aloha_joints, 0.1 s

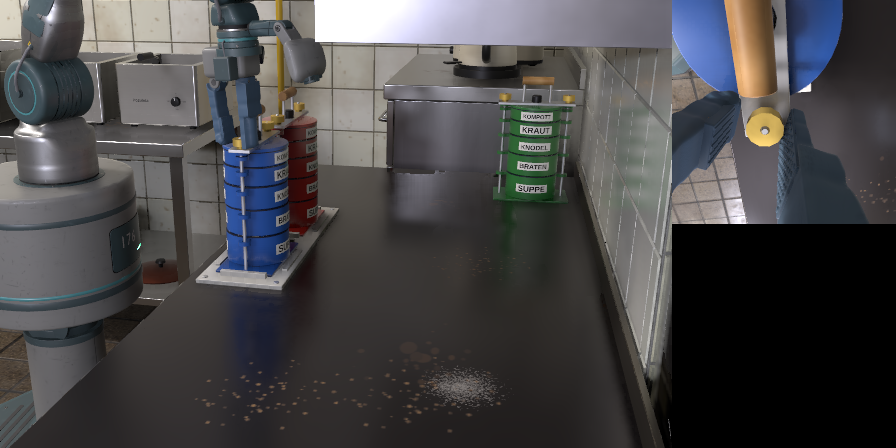R joints 27 15 109 0 52 89, 472 -224 238, 6 -3 -100, 90 -44 7, 33. Torso joints 19. Base. Camera 770 -1426 505, -12 94 -32, 99 13 0
[0.469, 0.259, 1.901, -0.001, 0.912, 1.554, 0.37, 0.019, 0.000, 0.000, 0.000]

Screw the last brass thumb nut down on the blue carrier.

[0.472, 0.260, 1.900, 0.044, 0.924, 0.982, 0.37, 0.019, 0.000, 0.000, 0.000]
